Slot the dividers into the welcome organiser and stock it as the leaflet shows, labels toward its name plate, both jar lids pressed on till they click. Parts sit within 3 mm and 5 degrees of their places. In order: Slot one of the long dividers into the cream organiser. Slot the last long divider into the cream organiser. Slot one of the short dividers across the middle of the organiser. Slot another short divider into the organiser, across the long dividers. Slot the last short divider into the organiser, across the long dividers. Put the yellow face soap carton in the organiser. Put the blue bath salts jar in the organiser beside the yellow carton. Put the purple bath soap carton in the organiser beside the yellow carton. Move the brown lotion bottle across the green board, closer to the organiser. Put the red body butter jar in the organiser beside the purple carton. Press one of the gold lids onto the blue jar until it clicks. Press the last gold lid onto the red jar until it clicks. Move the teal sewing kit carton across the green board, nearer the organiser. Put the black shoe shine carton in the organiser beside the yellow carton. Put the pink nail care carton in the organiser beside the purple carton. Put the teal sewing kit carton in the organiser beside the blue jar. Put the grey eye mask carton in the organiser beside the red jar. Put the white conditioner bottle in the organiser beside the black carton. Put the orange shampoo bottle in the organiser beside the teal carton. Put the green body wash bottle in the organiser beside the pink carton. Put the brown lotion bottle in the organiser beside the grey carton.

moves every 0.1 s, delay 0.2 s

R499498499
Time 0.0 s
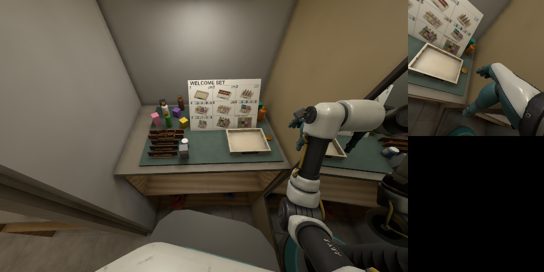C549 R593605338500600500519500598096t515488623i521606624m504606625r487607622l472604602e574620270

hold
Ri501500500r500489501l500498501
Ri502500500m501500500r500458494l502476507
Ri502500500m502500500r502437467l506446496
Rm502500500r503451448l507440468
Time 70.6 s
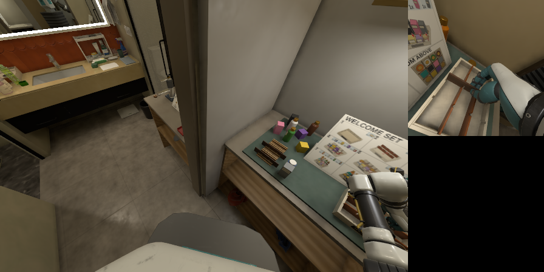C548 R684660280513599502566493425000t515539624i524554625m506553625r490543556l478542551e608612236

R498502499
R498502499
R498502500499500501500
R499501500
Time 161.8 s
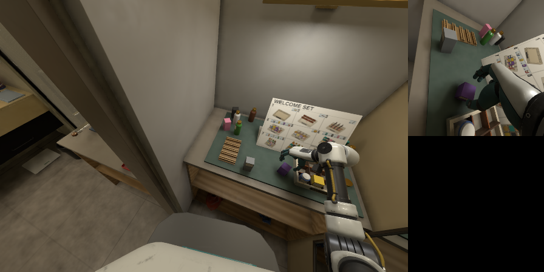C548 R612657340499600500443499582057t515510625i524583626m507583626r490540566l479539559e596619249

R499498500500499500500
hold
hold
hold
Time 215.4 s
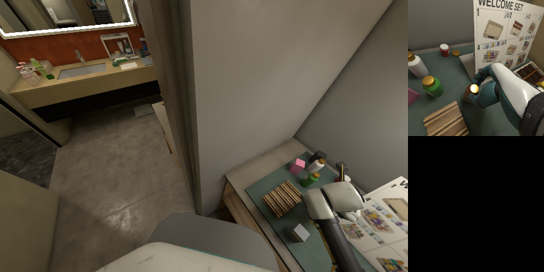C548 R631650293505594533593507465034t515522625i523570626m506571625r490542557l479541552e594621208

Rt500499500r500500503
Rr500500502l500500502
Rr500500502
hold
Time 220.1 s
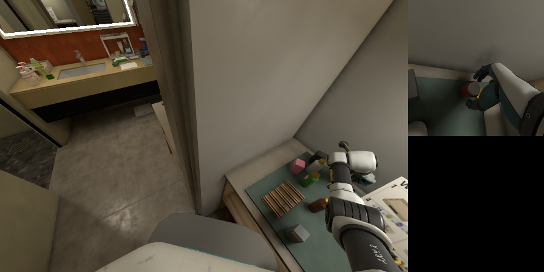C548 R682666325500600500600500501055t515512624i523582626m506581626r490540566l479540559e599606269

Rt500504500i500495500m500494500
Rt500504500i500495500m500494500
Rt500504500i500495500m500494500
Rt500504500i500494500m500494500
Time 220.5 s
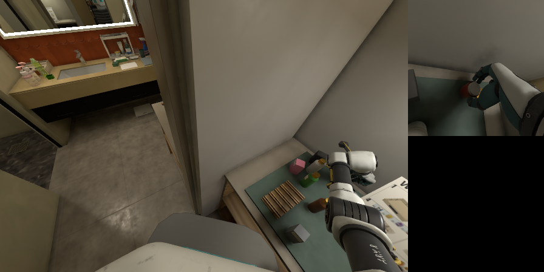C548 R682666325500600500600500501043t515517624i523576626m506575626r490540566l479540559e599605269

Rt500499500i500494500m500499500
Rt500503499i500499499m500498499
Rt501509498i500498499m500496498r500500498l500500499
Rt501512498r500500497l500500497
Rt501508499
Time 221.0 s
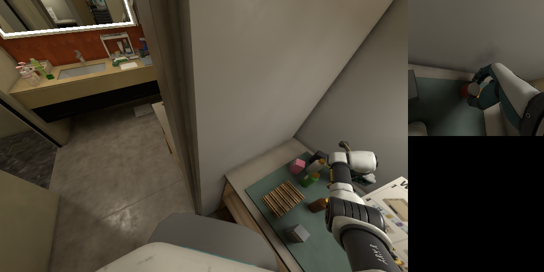C548 R682666325500600500600500501039t515517625i524571626m506571626r490540566l479540559e599605269

Rt500507499r500500497l501500498
Ri499496499r500500497l501501498
Rl500501498
Rt500508499r500500497l500500498
Rl500500498
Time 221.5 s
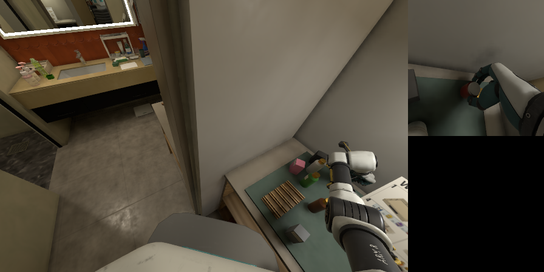C548 R682667325500600500600500501038t515519624i523572625m506571625r490540561l479540555e599606269

Rr500501497l500501498
Rl500501498
R498496499
Rr500501499
hold
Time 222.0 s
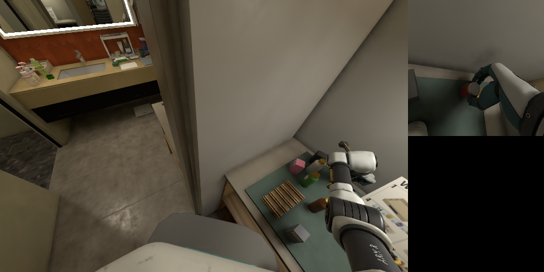C548 R682667325500600500600500501038t515519624i523572625m506571625r490541558l478541552e599606268

hold
R499490498r499501499
R497481498
R492470499500502500500
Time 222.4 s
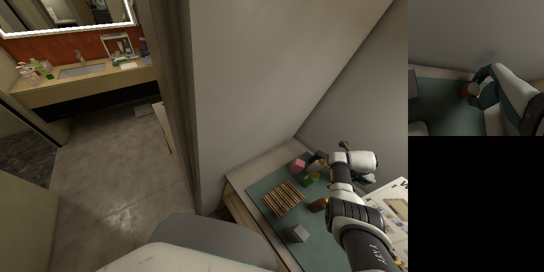C548 R682666325500600500600500501038t515519624i523572625m506571625r490542557l478541552e599606268

R483464501499504501500t500509499
R473457502499507501500t500510499m500495499l500501499
R464455503499509501500
R456458503500510501500i500495499
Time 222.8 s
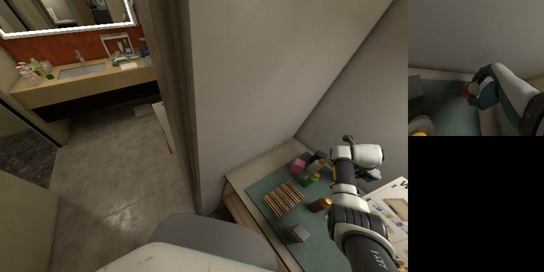C548 R677653325499600499600501496037t515519624i523572625m506571625r489543556l478542551e599609264

R451464503501511501500
R447470501501511500500
R448475500501510500500
R456481500501508500500
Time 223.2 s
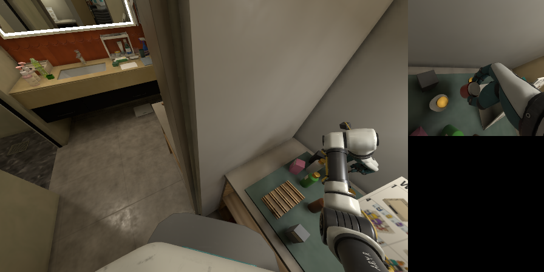C548 R661640326499600500599501484037t515519624i524572625m507571626r489543556l478542551e596612263

R466487500501506500500
R481493499501504500500
hold
hold
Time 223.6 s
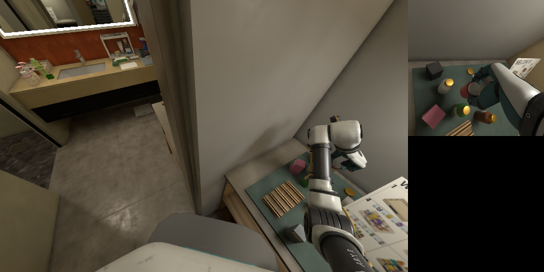C548 R646634326500600503596500474037t515519624i524572625m507571626r489543556l478542551e588617265

R499498500
hold
hold
hold
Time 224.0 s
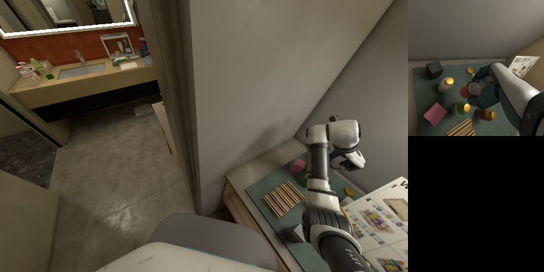C548 R645634326500600503596501473037t515519624i524572625m507571626r489543556l478542551e587617265

R498498500
hold
hold
hold
B498502496
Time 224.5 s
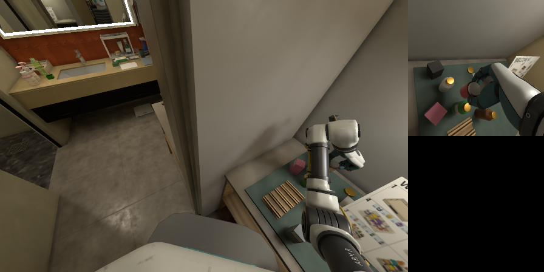C548 R645634327500600503596501473037t515519624i524572625m507571626r489543556l478542551e587617266

B490508484
B479517467
B470525451
B464531440
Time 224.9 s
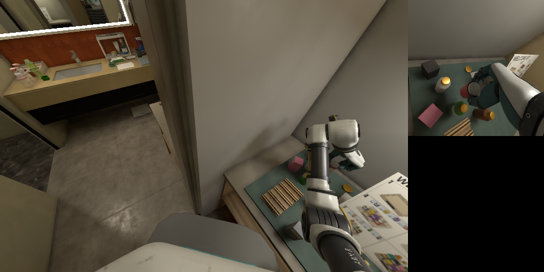C549 R644635326499600502596501473037t515519624i524572625m507571626r489543556l478542551e586617265

R497496497 B460535433
B460534434
B463532438
B469526448
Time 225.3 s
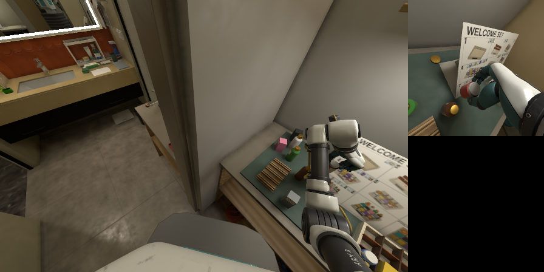C548 R645633327500600503596501473037t515519624i524572625m507571626r489543556l478542551e587617267

B477519462
Rt501510498 B488510481
R502501503499500500500
hold
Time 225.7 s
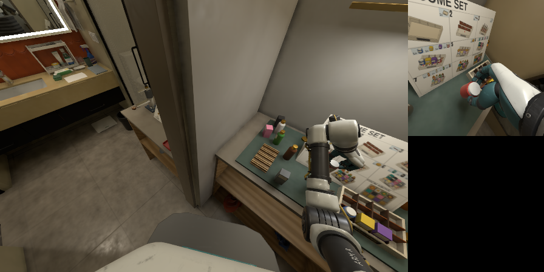C548 R646633328500600503596501473037t515519624i524572625m507571626r489543556l478542551e589617268

hold
hold
hold
hold
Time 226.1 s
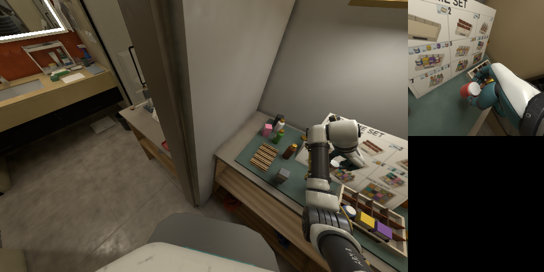C549 R645634326500600502596501473037t515519624i524572625m507571626r489543556l478542551e587617265

hold
hold
R500500500500501500500
R500510498498504500500
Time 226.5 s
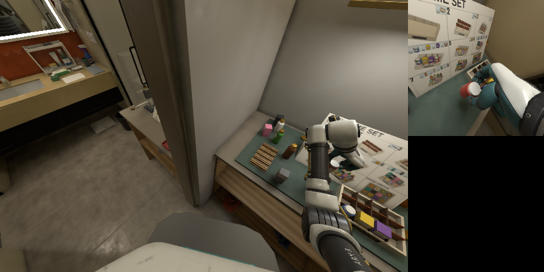C548 R645634327500600502596501473037t515519624i524572625m507571626r489543556l478542551e588617266

R503521495496508499500
R511531491498512500500
R519536488501513501500
R518541489503510501500
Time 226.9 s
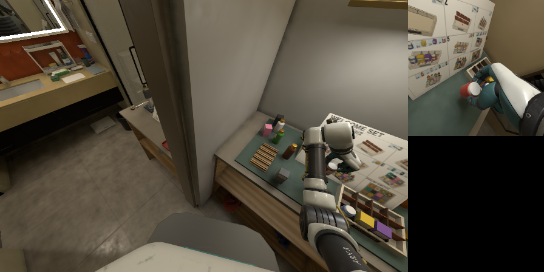C548 R646640325500600499594499466037t515519624i524572625m507571626r489543556l478542551e586617266

R510542493
R502535497
R499525499
R498513500
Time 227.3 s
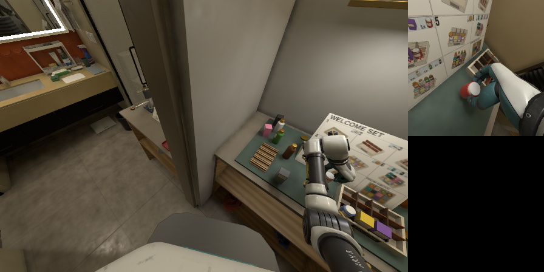C548 R652657322499600501590502456037t515519624i524572625m507571626r489543556l478542551e587617264

R498504499501501500500
hold
hold
hold
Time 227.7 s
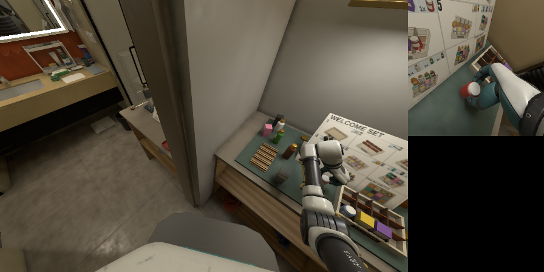C548 R652662322499600502589502455037t515519624i524572625m507571626r489543556l478542551e586618264

hold
hold
R500497499
hold
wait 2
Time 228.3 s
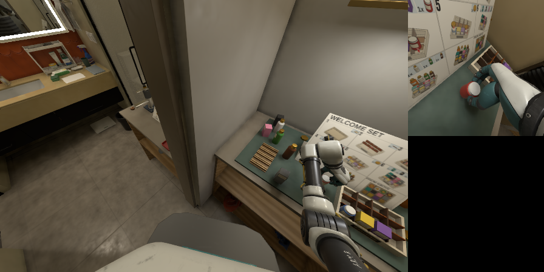C548 R653662322499600502589502455037t515519624i524572625m507571626r489543556l478542551e587618264

R498503499499499499500
R498508499
R498510499
R499507499
R499503499
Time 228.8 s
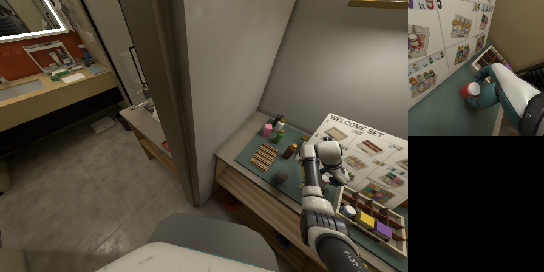C548 R652664322499600501590501456037t515519624i524572625m507571626r489543556l478542551e586619264

hold
hold
Rt501508499i499497500m500496499
Rt500503500i500499500m500499500
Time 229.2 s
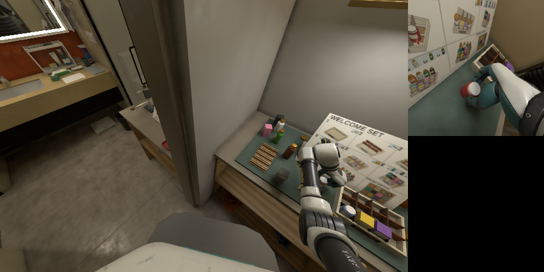C548 R652666322499600501590501456037t515519624i524572625m507571626r489543556l478542551e586619264

Rt500499500i500501500m500501500
Rt500497500i500503500m500503500
Rt500495500i500505500m500505500
Rt500491500i500509500m500511500r500500502l501498502
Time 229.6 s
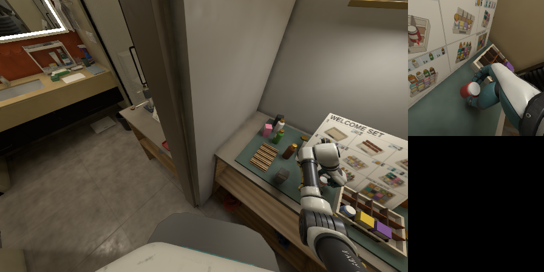C548 R652666322500600501590501456040t515518624i524573625m507572626r489543556l478542551e586619264

Rt500494500m500509500r500498506l501497504
Rt500497500m500505499r500499504l500499504
Rl500499503
Rr501498503
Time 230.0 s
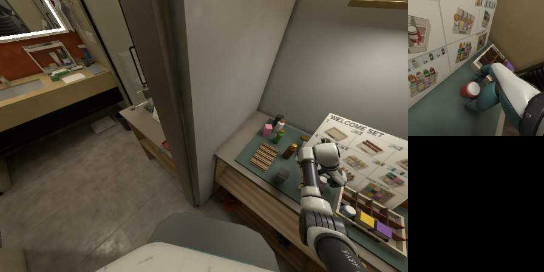C548 R653666322500600501590501456057t515510624i524582625m507583626r490541560l478540554e586619264

Rr501498504l501500502
Rl501500502
hold
Rr500501501l500500502
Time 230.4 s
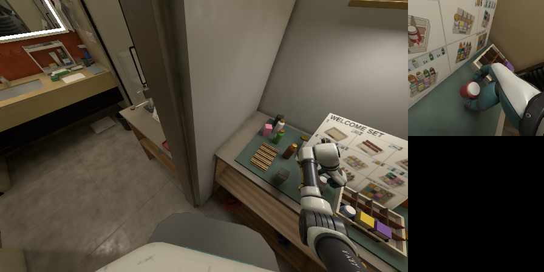C548 R653666322500600501590501456057t515510624i524582625m507583625r490539564l478540557e586619264

R499497499
R499490499r499501501
R499483499500499500500l500500501
R499479500500493500500
R499481500500486500500
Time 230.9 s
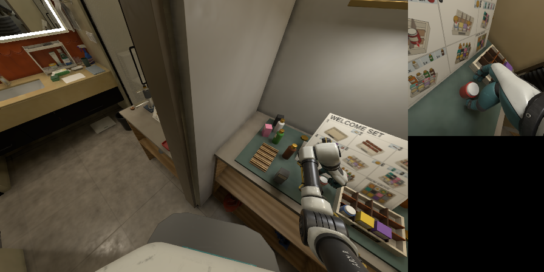C548 R653664322500600501590501456057t515510624i524582625m507583625r490540566l478540559e586619264

R499486499500479500500
R499491499500475500500
R499494499500474500500
R498495500500473499500
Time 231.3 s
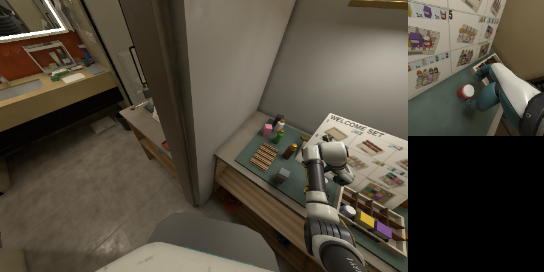C548 R653658322499600501598501480057t515510624i524582625m507583625r490540566l478540559e589621257

R499497500500473499500
R499498500500473499500
R499499499500474499500
R499499499501474499500
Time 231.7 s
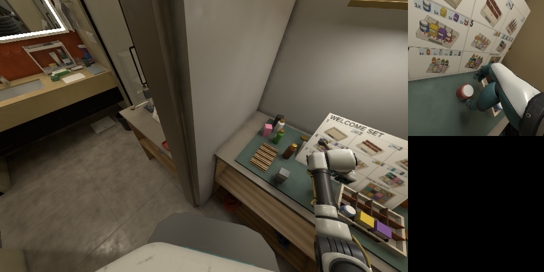C548 R653658322500600500599500513057t515510624i524582625m507583625r490540566l478540559e591622249

R499500499501473500500
R499501500500473500500
R499501500500475501500
R499501500500476501500
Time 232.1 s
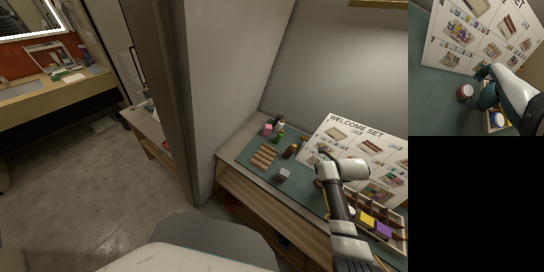C548 R653658322501600501588499548057t515510624i524582625m507583625r490540566l478540559e597621238

R499500500500480500500
R499500500500485500500
R499499500500492500500
hold
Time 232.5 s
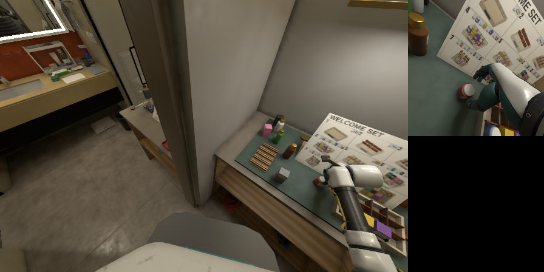C548 R652659323500600500567500574057t515510624i524582625m507583625r490540566l478540559e603617231

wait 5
R499499500
hold
hold
hold
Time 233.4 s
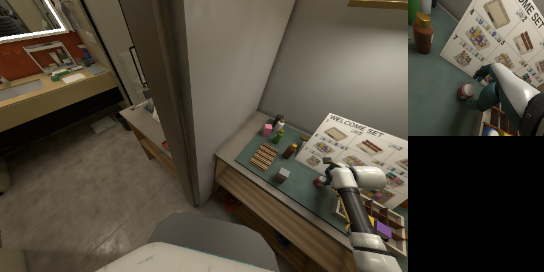C548 R653659323500600500566500575057t515510624i524582625m507583625r490540566l478540559e604616230

R499506501
R499513502
R499517502
R499514501
R499508500
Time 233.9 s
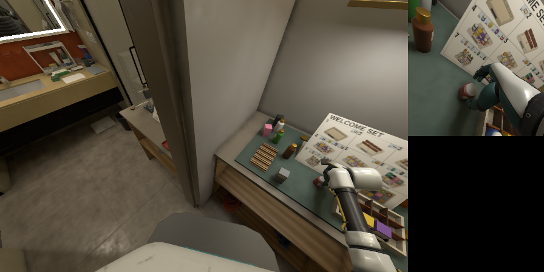C548 R653664323500600500566500575057t515510624i524582625m507583625r490540566l478540559e601618232

hold
hold
hold
Rt500505500i500495500m500495500
hold
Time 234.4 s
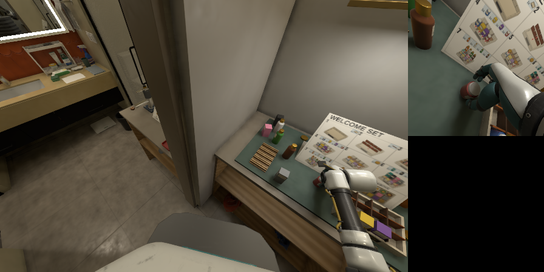C548 R653667323500600500566500575057t515510624i524582625m507583625r490540566l478540559e600619232

Rt500505500i500495500m500495500
Rt500504500i500495500m500495500
Rt500504500i500495500m500495500
Rt500504500i500495500m500495500
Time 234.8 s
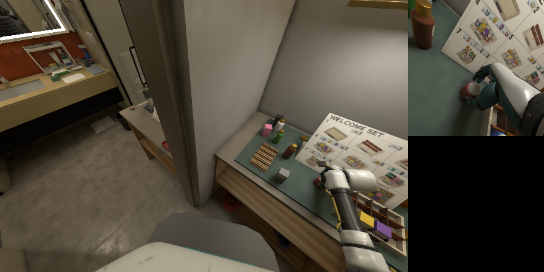C548 R653667323500600500566500575046t515516624i524576625m507577625r490540566l478540559e600619232

Rt500504500i500495500m500495500
Rt500499500i500495500m500496500
Rt500501500i500499500m499500500
Rt500507499i499498499m500499499r500500499l501500499
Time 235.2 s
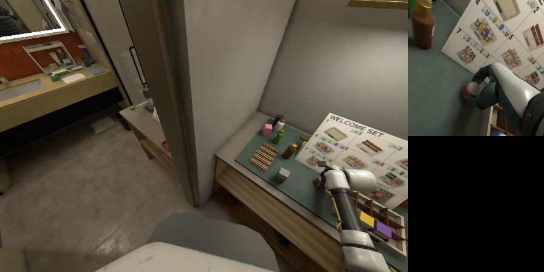C548 R653666323500600500566500575039t515518625i524572626m507572625r490540566l478540559e600619232

Rt501512498i499497499m500498499r500500497l501500497
Rt501512498i499496499m500496499
Ri500494499m500495499r500500497l501500497
Rr500500497
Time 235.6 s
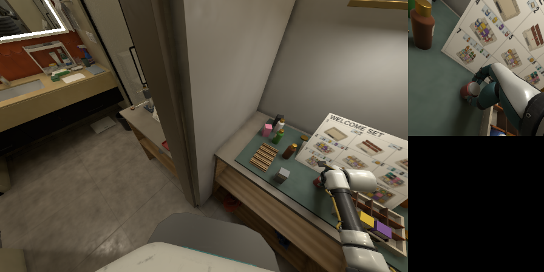C548 R653667323500600500566500575037t515520624i524572625m506572625r490540564l479540557e600619232

Rl500500498
Ri499494499r500500497l500500498
hold
R498497500r500501497l500501498
R499492500
R500484500
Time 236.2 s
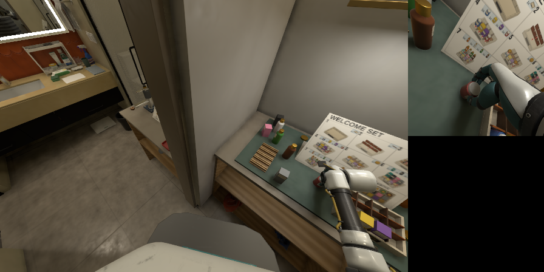C548 R653667323500600500566500575037t515519624i524571625m506571625r490540559l479540554e600619232

R505475500500501500500r500501498l500501498
R510469500501502501500
R519464501501505501500
R525462500501508501500r500502499
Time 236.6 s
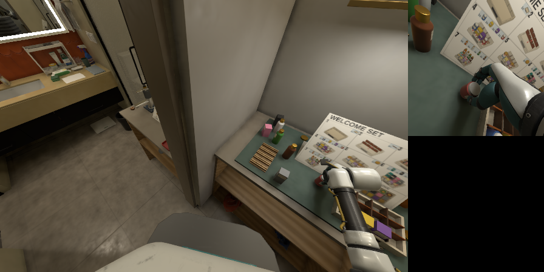C548 R653662323500600500566500575037t515519624i524571625m506571625r490541557l478541552e602617232

R524467500500509501500
R518475499499508501500
R509485499499505501500
hold
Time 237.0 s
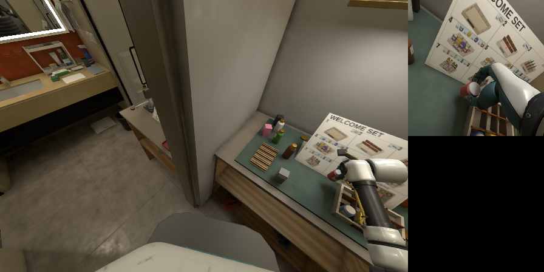C548 R662649324498600501573500569037t515519624i524571625m506571625r490543556l478542551e609611234

hold
hold
B500500496
B500501483
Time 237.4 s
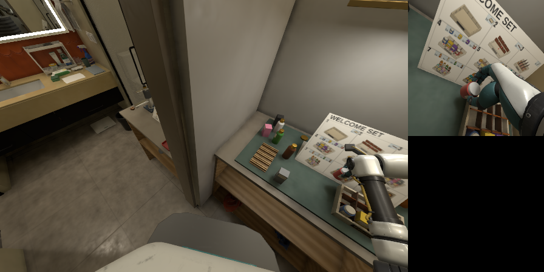C548 R665645323497600501576502565037t515519624i524571625m506571625r490543556l478542551e610609235

B501501466
B502501451
B502501441
B501502435
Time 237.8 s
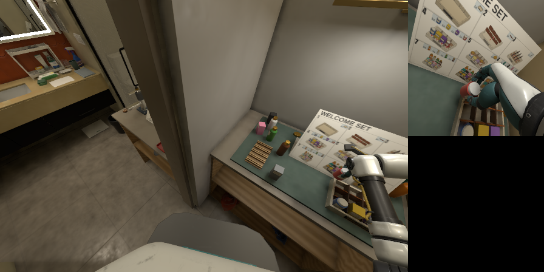C548 R664645323498600500576502565037t516519624i524571625m506571625r490543556l478542551e610609237

B501502434
B502502439
B502502449
B501501465
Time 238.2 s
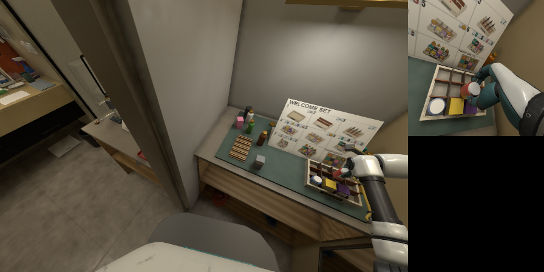C548 R664645323497600501576502565037t516519624i524571625m506571625r490543556l478542551e610609238

B500500483
hold
hold
hold
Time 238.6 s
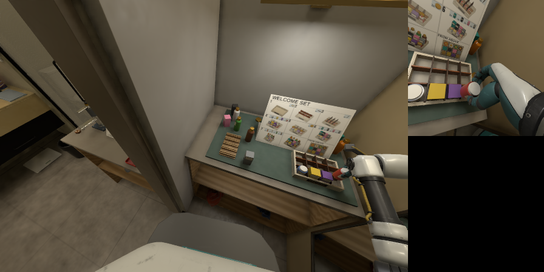C548 R665645323497600501576501566037t516519624i524571625m506571625r490543556l478542551e611609235

hold
R507505500500502499500
R514513500500503499500
R514519499500503499500
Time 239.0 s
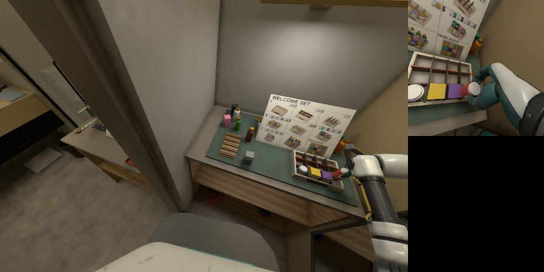C548 R665645323498600501576501565037t516519624i524571625m506571625r490543556l478542551e610609235

R509518498500502500500
R504511498
hold
R498498499500500499500
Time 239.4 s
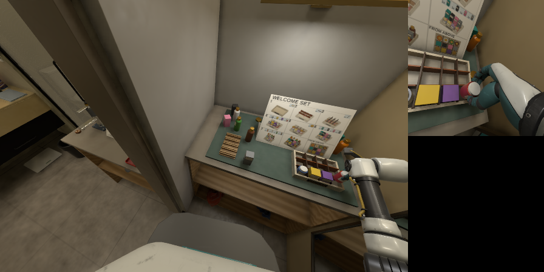C548 R670654323498600500578502562037t516519624i524571625m506571625r490543556l478542551e608611239

R498497499
hold
R499500500
R499506499
